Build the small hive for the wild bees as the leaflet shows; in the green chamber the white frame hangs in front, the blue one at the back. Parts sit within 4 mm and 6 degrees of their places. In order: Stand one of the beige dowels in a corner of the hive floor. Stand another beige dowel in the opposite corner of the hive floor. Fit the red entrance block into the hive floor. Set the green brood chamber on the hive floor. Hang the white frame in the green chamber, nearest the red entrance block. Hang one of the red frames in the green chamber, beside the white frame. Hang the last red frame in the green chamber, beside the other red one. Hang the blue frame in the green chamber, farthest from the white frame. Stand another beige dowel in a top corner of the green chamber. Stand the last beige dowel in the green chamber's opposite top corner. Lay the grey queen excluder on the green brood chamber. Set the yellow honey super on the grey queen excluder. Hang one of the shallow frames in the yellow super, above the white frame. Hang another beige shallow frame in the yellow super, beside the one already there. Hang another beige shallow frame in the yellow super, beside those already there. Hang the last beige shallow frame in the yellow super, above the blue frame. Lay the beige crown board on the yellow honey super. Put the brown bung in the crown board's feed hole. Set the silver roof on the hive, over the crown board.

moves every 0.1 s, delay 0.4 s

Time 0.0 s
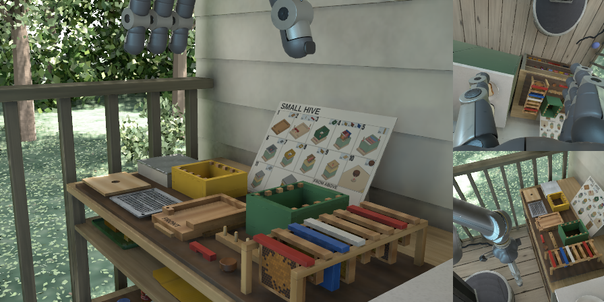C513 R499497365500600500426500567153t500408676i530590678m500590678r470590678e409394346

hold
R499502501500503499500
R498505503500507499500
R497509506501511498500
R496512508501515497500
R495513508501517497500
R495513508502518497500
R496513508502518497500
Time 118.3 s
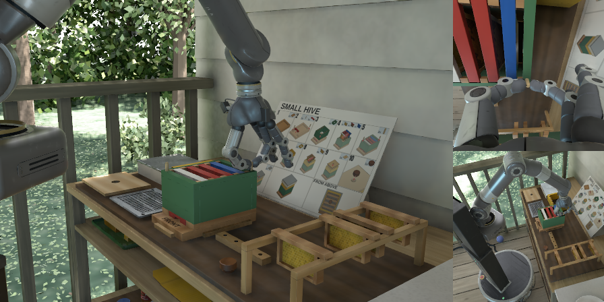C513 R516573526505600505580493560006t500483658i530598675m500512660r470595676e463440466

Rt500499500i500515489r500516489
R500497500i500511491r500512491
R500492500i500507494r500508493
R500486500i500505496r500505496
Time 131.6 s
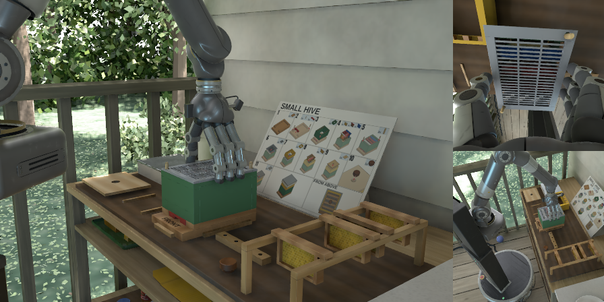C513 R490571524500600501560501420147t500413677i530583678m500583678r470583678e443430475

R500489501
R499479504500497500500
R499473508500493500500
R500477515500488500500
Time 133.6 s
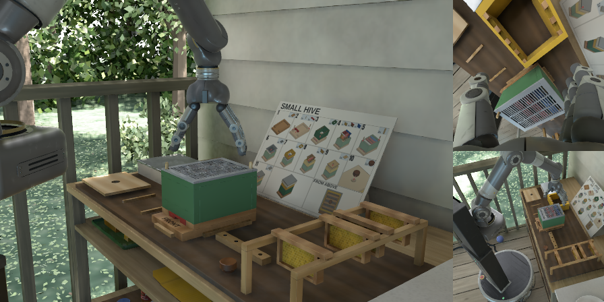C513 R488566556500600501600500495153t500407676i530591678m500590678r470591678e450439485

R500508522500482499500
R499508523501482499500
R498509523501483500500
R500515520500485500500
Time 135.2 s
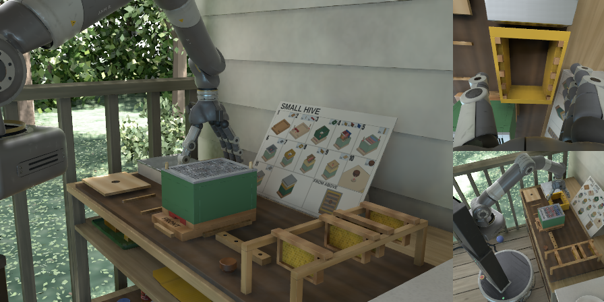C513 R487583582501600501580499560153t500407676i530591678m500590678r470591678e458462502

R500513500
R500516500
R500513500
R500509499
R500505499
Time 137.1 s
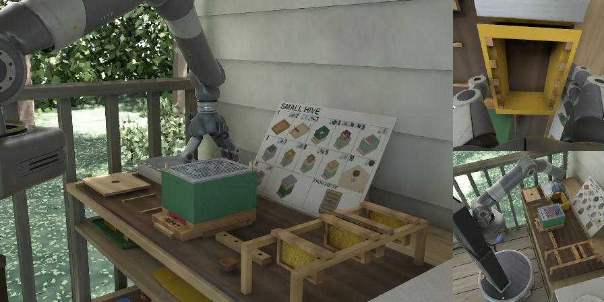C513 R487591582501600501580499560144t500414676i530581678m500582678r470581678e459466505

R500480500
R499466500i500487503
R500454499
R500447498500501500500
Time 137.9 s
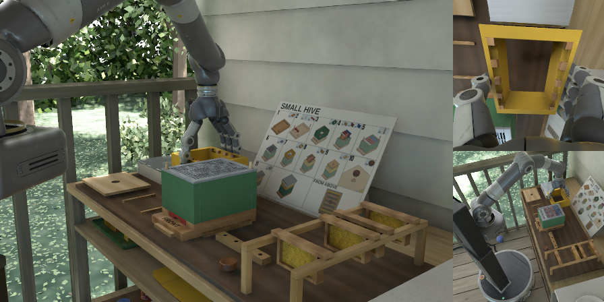C513 R487577582501600501580498560141t500417677i530581679m500581679r470581678e456458501

R501476477500518501500
R500484476499519501500
R501489476499519500500
R501492476499518500500
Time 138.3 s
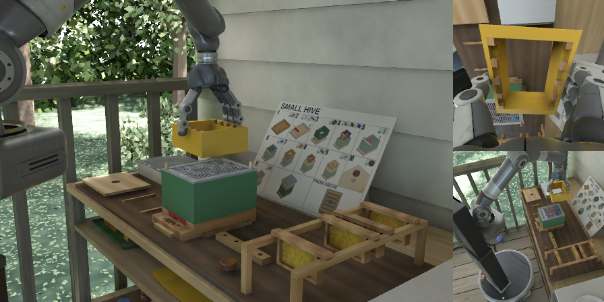C513 R488555577501600501587498550141t500417677i530581679m500581679r470581678e452446493

R500495476499518501500
R500498476500518501500
R501499476500518500500
R501499476499518500500
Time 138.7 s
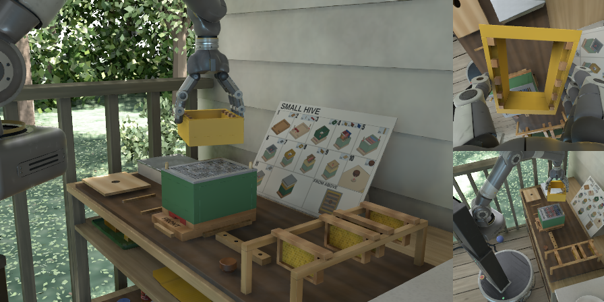C513 R488547567501600501597498523141t500417677i530581679m500581679r470581678e447438485

R500499476499518500500
R501499476500518500500
R501499476500518500500
R501499476499518500500
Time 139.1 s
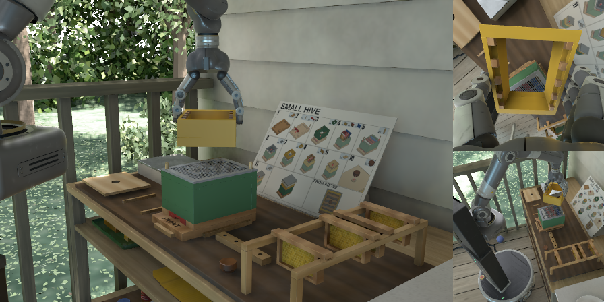C513 R489546556501600501600499494141t500417677i530581679m500581679r470581678e443432480

R500499477500518500500
R500499476500518500500
R500499476499518500500
R501500476499518500500
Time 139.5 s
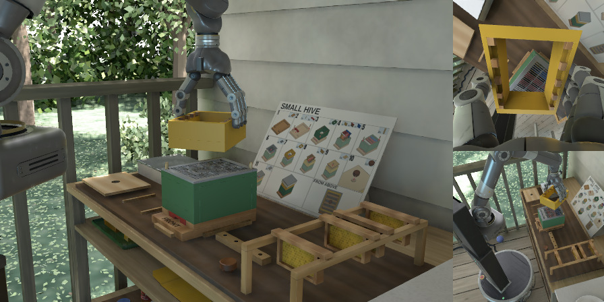C513 R489546546501600500594499466141t500417677i530581679m500581679r470581678e439428475

R500501477500518500500
R500503477500517500500e497495490
R501507482500514500500
R501511489499508500500
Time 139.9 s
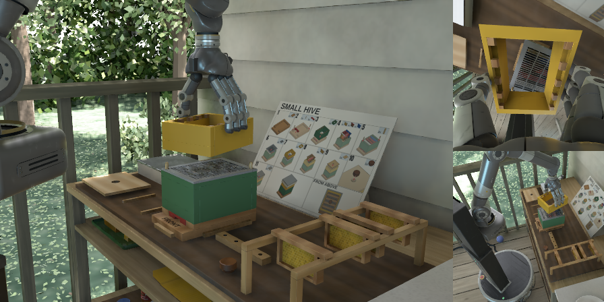C513 R490546535501600500581499441141t500417677i530581679m500581679r470581678e436425471

R500511496499503500500t500522504m500489502r500486503
R499506499
R500502499500500500500
R500500500
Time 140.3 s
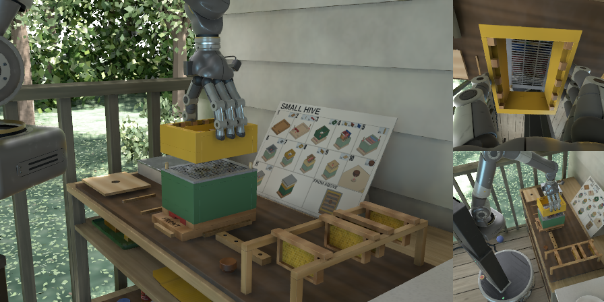C513 R490548525501600500563499422141t500417677i530581679m500581679r470581678e434422467

hold
hold
hold
hold
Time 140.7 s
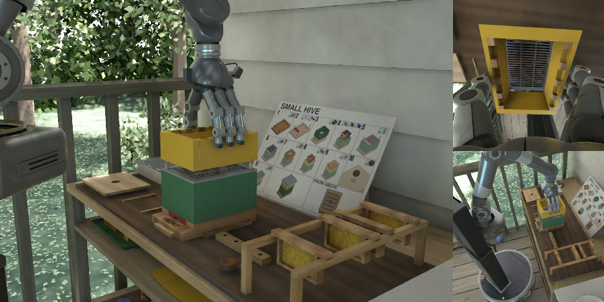C513 R490551524501600499560499420141t500417677i530581679m500581679r470581678e435423468

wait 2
R499500500
hold
R499501500
R499503500
R500503500
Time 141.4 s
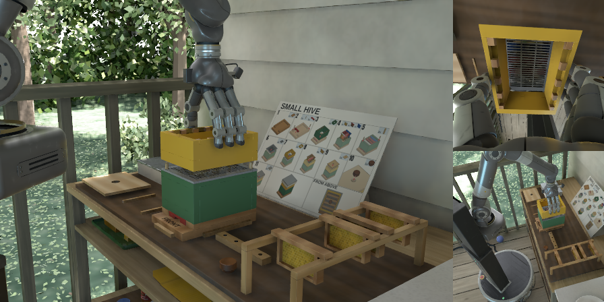C513 R490552524501600499560499420141t500417677i530581679m500581679r470581678e435423468

R500503500
R500505500501500499500
R500507499
R500507499
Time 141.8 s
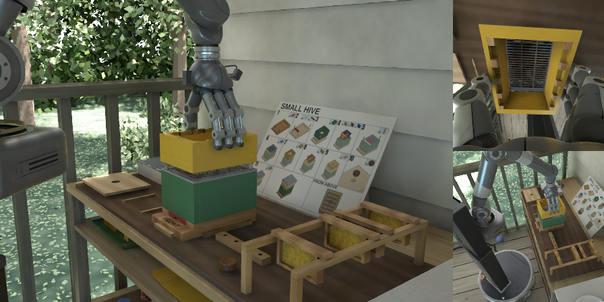C513 R490553525501600499560499420141t500417677i530581679m500581679r470581678e435424468

R500506500
hold
hold
hold
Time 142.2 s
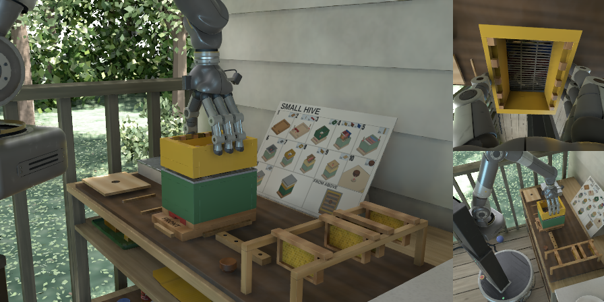C513 R490556524502600500560499420141t500417677i530581679m500581679r470581678e436424469

hold
hold
R500500500t500511502i500493501m500495501r500493502
Rt500499500i500500501m500500501r500500501
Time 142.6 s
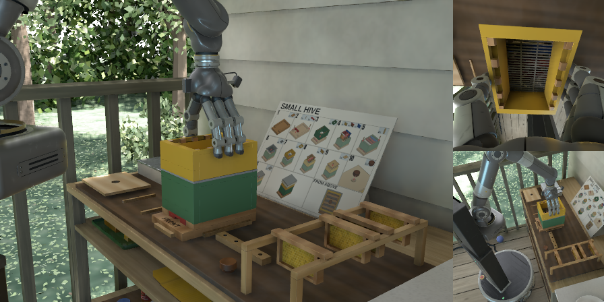C513 R490557524502600500560499420141t500417677i530581679m500581679r470581678e437425469

R500499500t500499500i500502500m500502500r500502500
Rt500498500i500503500m500503500r500503500
Rt500497501i500503500m500503500r500503500
Rt500495501i500506500m500506500r500506500
Rt500495500i500505500m500505500r500506500
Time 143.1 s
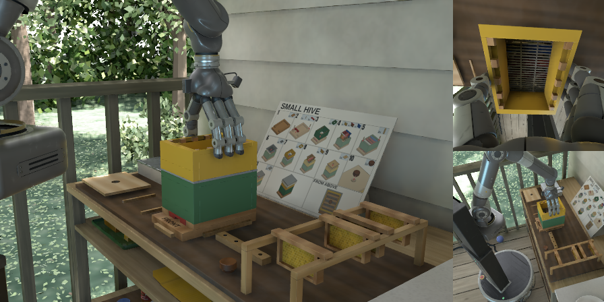C513 R490557524501600500560499420143t500416676i530581679m500582678r470582678e437425470

Rt500497499
Ri500501500m500501500
R500497500i500501500
R500493500
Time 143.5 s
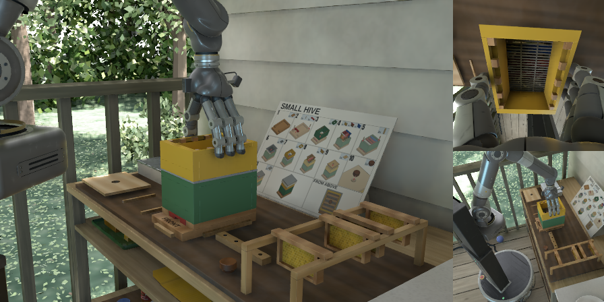C513 R490557524502600500560499420153t500411677i530587679m500587678r470587678e437425470

R500488500t500499500
R500484500
R500486500
R500491500
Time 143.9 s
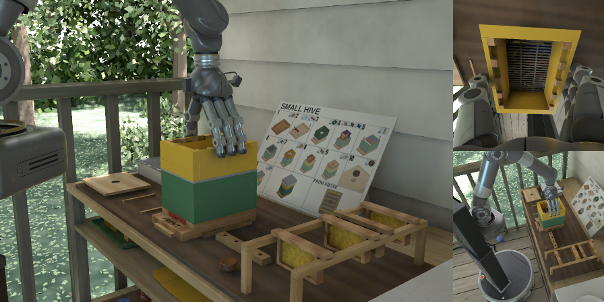C513 R490557524502600500560499420153t500408676i530590678m500590678r470591678e436424469

R500496500
hold
hold
hold
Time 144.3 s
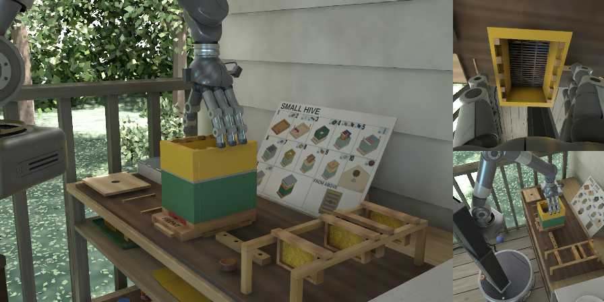C513 R490551524502600500560499420153t500407676i530591678m500590678r470591678e434423467

Ri500505497r500505497
Ri500516492r500516492
Ri500524487r500522488
Ri500518489r500522486
Ri500516489r500518488
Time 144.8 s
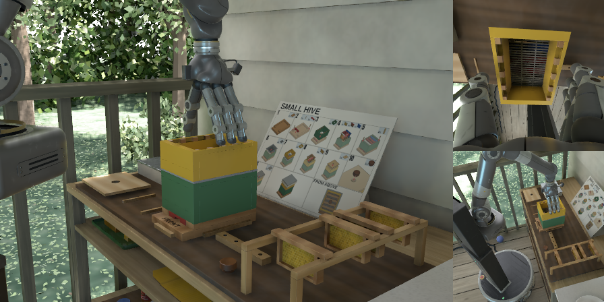C513 R490550524502600500560499420153t500407676i530591678m500590678r470591678e433422467

Ri500512490r500513490
Ri500509492
Ri500504496
R500499500t500504500i500504496m500496500
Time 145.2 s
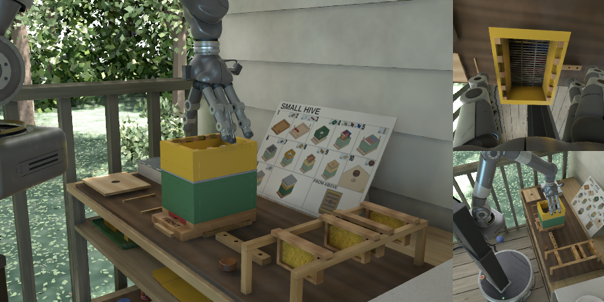C513 R490550524502600500560499420153t500407676i530613666m500590678r470615665e433422467

R500494500t500512500m500488500
R501488499
R506480497500498500500t500510499m500490499
R512476494500494500500t500508499m500490499
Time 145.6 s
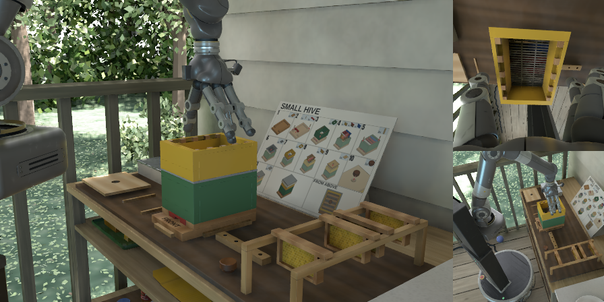C513 R490550524502600500560499420153t500408676i530620661m500590678r470624657e433422467

R520482489500490501500t500507500m500489500
R527491484500487501500t500506500m500488500
R533501482500484500500t500507499m500488500
R536507480500483500500t500507499m500488500
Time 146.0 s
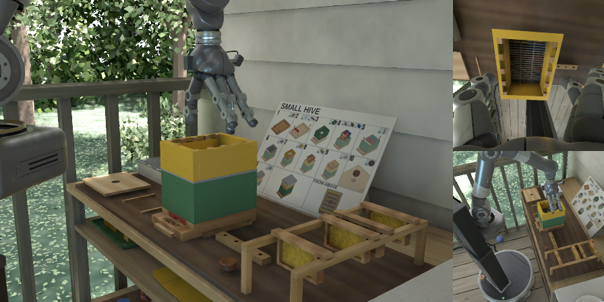C513 R492543524502600500562499422131t500421676i530619662m500575678r470624657e432421465

R536510479500483500500t500508499m500488500
R537510479500483499500t500508500m500488500e524510494
R537510480500483499500t500509500m500488495
R537510479500483499500t500510500m500488489
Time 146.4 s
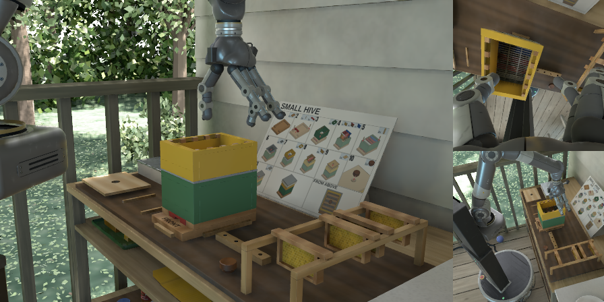C513 R504540517501600500578499437108t500429676i530619662m500561678r470624657e435422463

R536510480500482499500t500510500m500487483
R536510479500482499500t500510500m500489487
R536510479500483499500t500510499m500489493
R536510479500483499500t500512492m500490499
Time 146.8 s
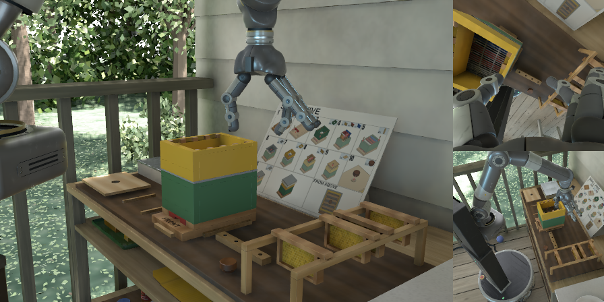C513 R521545508501600501592499461083t500438676i530619662m500545675r470624657e446427461

R536509480500483499500t500512487m500489500
R536509480500483499500t500512484m500495500
R536510480500483499500t500511489m500495500e525520487
R536510479500483499500t500509494
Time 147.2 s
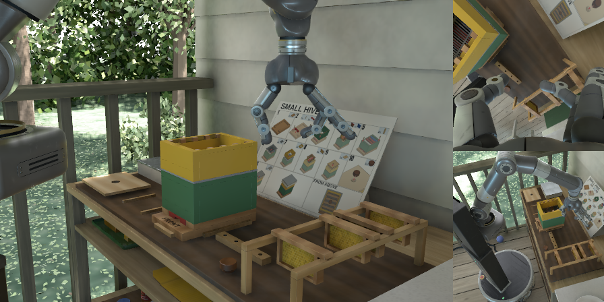C513 R538549499501600501599499487057t500450675i530619662m500530660r470624657e457433459

R536510479500483499500t500507499
R536510480500482499500t500505500
R536510480500482499500t500506501
R536511480500483498500t500506500
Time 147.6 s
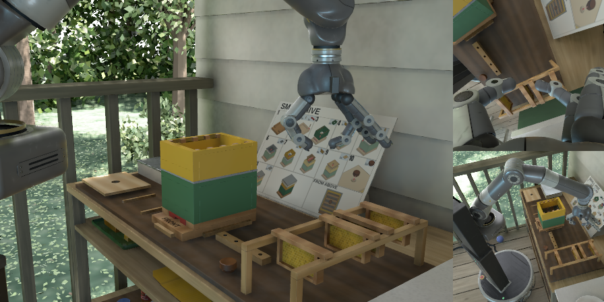C513 R554554490502600501599498515032t500466658i530619662m500521660r470624657e469442455

R534517480500484498500t500505500
R531524483500485499500t500500499m500498499
R523530487500489499500t500502499i500503497m500495498r500497503
R514531492500494499500t500500499i500505495m500499499r500500499
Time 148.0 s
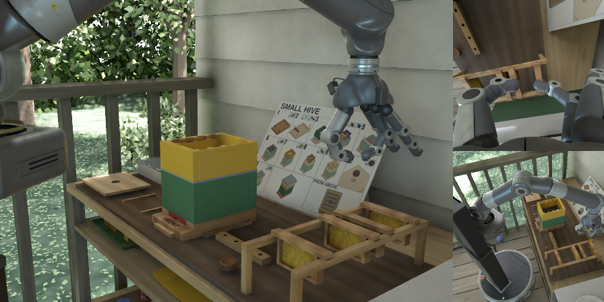C513 R570558481502600502591498541024t500473658i530619662m500520660r470624657e480454451

R506523497500497499500t500503499i500504496m500498498r500498501
R502515499t500502501m500503501r500502498
R500509500i500505496r500503497
R500504500r500503497
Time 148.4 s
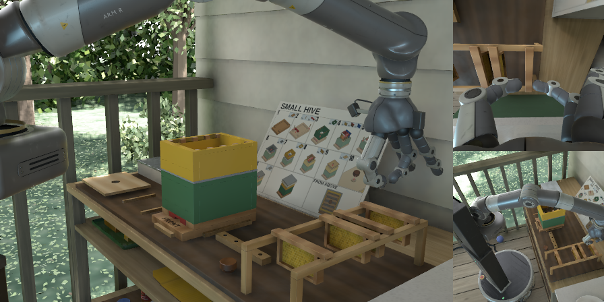C513 R582569475502600502581497558018t500476657i530618662m500517659r470624658e489470448

Rr500505496
Ri500504496r500503497
hold
Rr500505496
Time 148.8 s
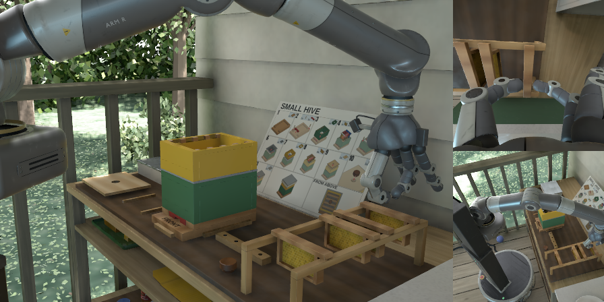C513 R584576474502600502580497560018t500478658i530620662m500519660r470620661e492475448

Ri500504496r500505496
Ri500503497
Rr500503497
hold
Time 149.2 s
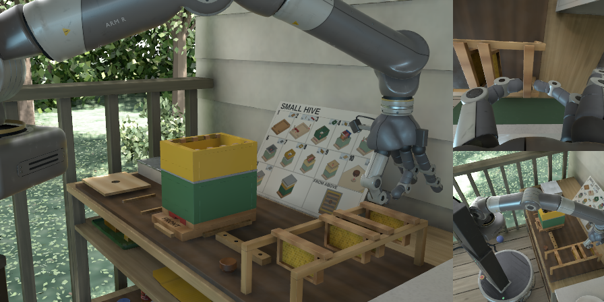C513 R584576474502600502580497560019t500478658i530621660m500520660r470619662e492475448

R500501500i500503497
R500505500
R500510501i500503497
R499512501i500503497
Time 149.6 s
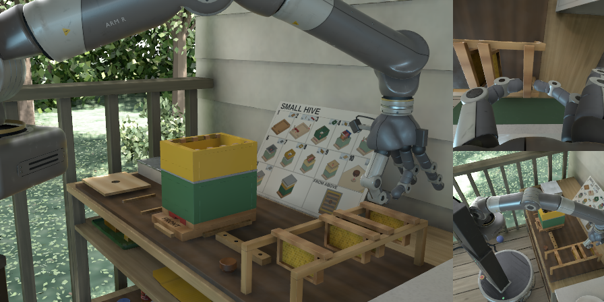C513 R584576474502600502580497560019t500478658i530620661m500520660r470624658e492475448

R499511500500500499500i500503497
R500508500i500503497
R500504500i500503497
hold
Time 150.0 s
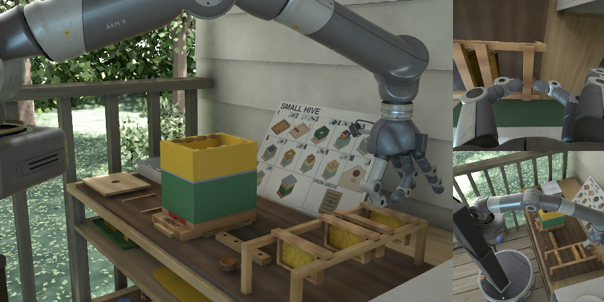C513 R584579475502600502580497560019t500478658i530619662m500520660r470624657e492476448

hold
hold
Ri500506495
Rt500505500i500509492m500496500
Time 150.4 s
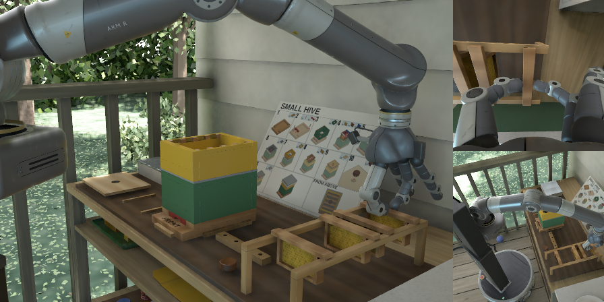C513 R583582475503600502580496560019t500478658i530616664m500520660r470624657e492477448

Rm500495500
R500500500t500505500m500495500
Rt500501500m500499500
Rt500502498i500504496m500496497r500499501
Rt500504496i500501499m500491495r500493506
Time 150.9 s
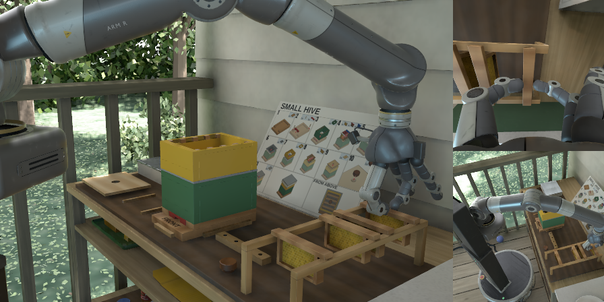C513 R583582475503600502580496560015t500480658i530618662m500518660r470624657e492477448

R500499500t500506495i500496503m500488493
R500494500i500494505m500488494r500492506
R500486500t500507496i500494504r500492506
R500473500i500496502r500492506
R499462500i500497502r500492505e493483497
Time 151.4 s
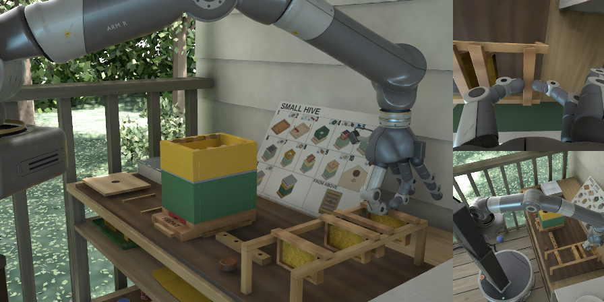C513 R584582475503600502580496560013t500481658i530618662m500517660r470623659e492477448

R494453502i500493504r500492505e490476497
R487451505i500492505r500492505
R478454509i500495503r500492505
R468461513i500496502r500493504
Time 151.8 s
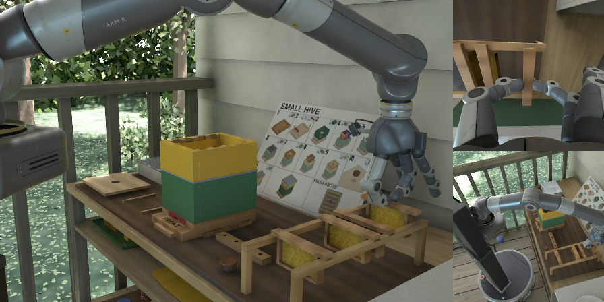C513 R584575475503600502580496560013t500481658i530610669m500516660r470612667e491474448

R460471517499500502500
R454480520
R451488521i500497501r500498501
R450491521
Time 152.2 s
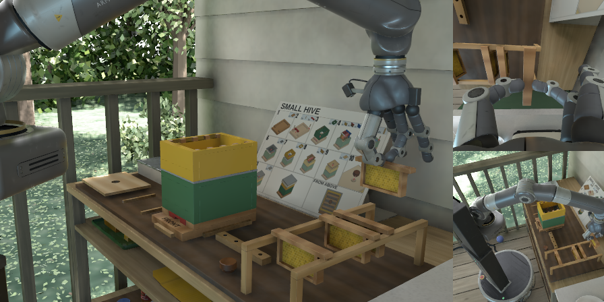C513 R578555477504600503580495560013t500481658i530603673m500516660r470603673e484460447

R451492521i500497501e471473501
R451492521i500496501r500499500e472476501
R451492521499500502500
R450492521
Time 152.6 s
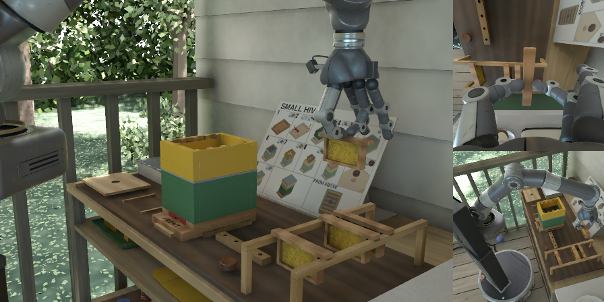C513 R559545484503600502580496560013t500481658i530599674m500516660r470598675e470442448

R451492521r500498501
R451492521
R451492521
R451492521500499502500
